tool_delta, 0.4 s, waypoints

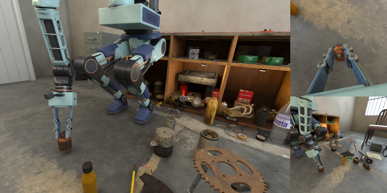R -347 372 505, 5 93 -36, -99 -1 -15, 26. Camera 477, 2 34 94, 100 -5 0

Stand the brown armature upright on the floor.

R504500502500496500498
